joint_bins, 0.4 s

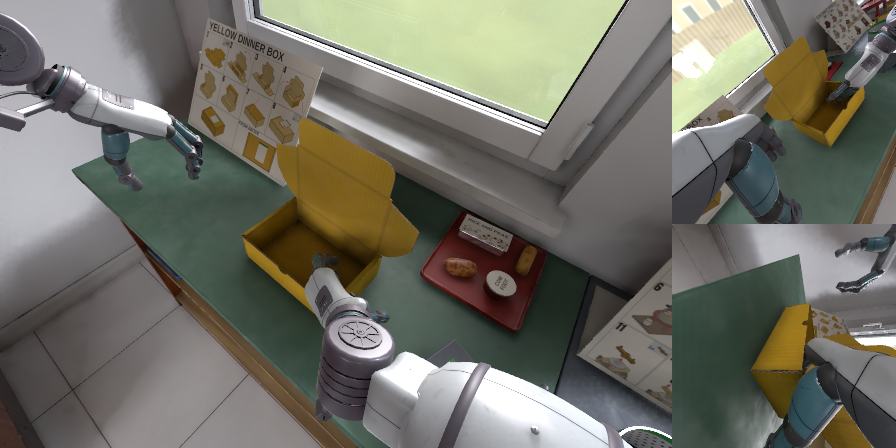R joints 115 20 -106 95 21 -49 26, 849 115 803, 68 -25 -69, 36 93 2, 115, tips 21 -13 152, 29 116 157, 6 130 154. L joints 92 59 -43 75 89 -74 -32, 833 503 946, 0 0 -100, -78 63 -1, 77, tips 21 -9 153, 30 -106 155, 5 -106 154. Torso joints 370. Base. Camera 551 49 1347, 61 23 -76, 42 -91 6

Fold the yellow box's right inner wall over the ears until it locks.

138 129 128 134 139 126 127 251 128 128 128 129 132 127 128 128 128 128 128 128 129 128 128 128 165 128 128 128 128 128 128 128 128 128 128 128 128 128
